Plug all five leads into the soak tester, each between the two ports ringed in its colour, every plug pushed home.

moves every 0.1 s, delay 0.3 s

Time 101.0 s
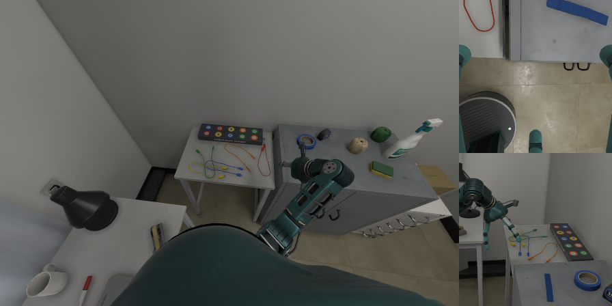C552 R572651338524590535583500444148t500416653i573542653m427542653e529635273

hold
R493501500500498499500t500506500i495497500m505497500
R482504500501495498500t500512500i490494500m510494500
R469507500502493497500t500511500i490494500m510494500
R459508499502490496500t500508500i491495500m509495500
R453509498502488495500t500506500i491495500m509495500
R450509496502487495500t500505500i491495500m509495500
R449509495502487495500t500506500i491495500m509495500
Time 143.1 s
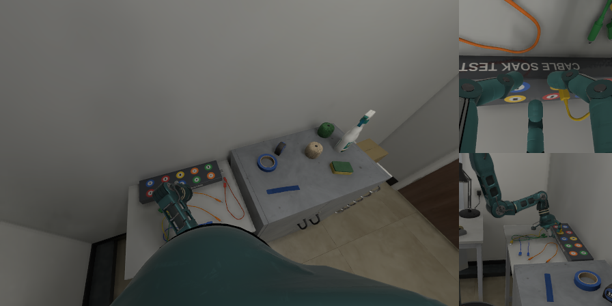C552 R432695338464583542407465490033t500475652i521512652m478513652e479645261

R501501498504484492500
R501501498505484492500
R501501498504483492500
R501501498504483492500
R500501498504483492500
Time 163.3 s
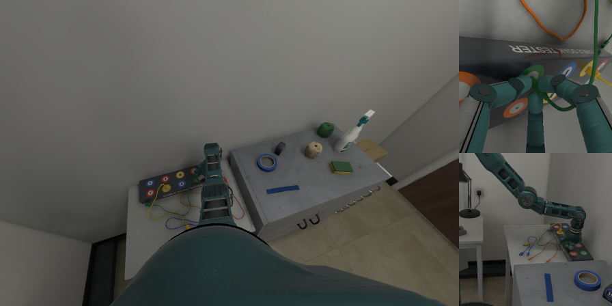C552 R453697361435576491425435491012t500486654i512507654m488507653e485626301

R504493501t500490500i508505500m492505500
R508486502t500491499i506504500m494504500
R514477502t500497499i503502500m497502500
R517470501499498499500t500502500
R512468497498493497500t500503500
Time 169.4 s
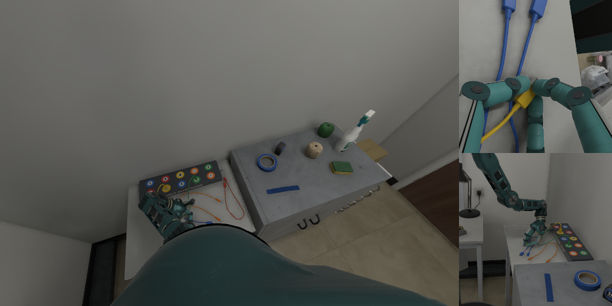C552 R447709298543575450458468415007t500485651i504502651m486508652e461637272

hold
hold
hold
R500501500
R500499500
R500497500
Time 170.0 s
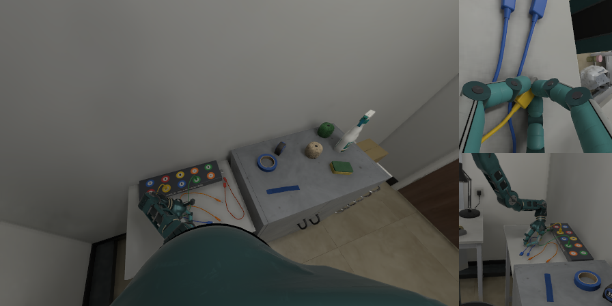C552 R447709298543575450458467416007t500485651i503502651m486508651e461637272

R500494500t500509496i489494493m512493494
R500492499t500507497i492495494m510494495
R500492499
R500494500
hold
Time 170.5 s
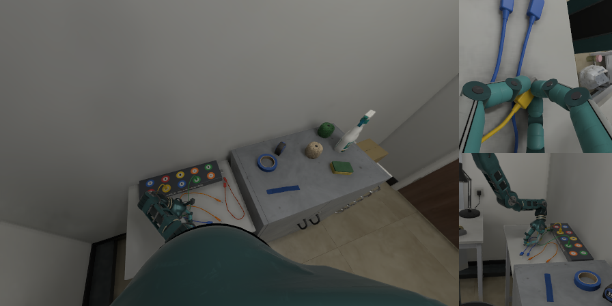C552 R447707298543575450458467416006t500485652i502501651m486508652e462638271

hold
hold
R501499504499496500500
R502498507499491499500
R502497510499487499500
R502497512500484499500
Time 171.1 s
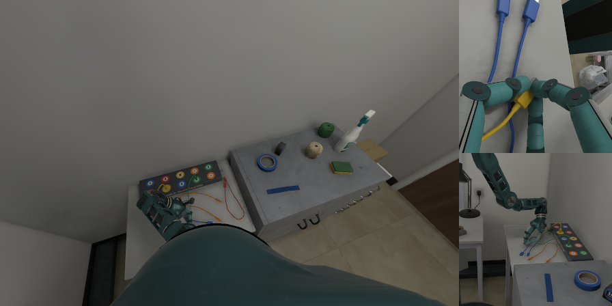C552 R447706298543575450458467415006t500484652i502501650m486508652e463638271

R501497513501482499500
R499497512501481498500
R497498512502481498500
R496499512503481499500
R496499511504481499500t500508496i493496495
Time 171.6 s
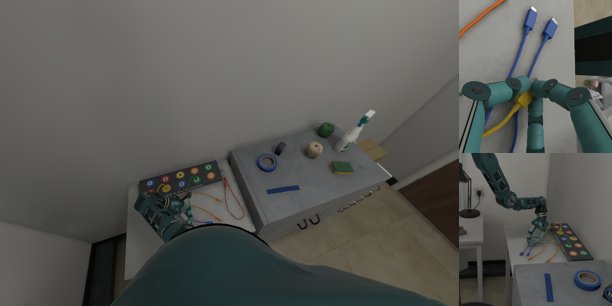C552 R448704305557574463482467407006t500484652i502501650m486508652e462638269

R495499511504482498500
R494499511505482498500
R494499511505482498500
R493500510505481498500
R492500510505481498500
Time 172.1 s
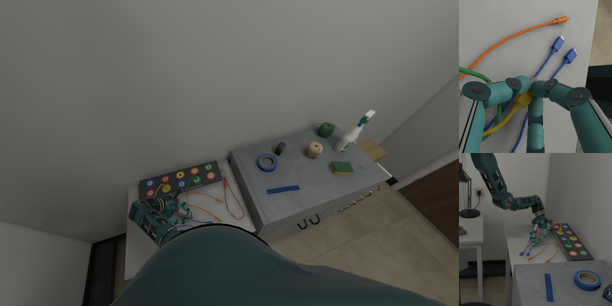C552 R446703312568573490514473405006t500485652i502501650m486508652e463640264

R491500509505482498500
R491500508505482498500
R490501507506482499500
R490502508506482501500
R490502507506482501500
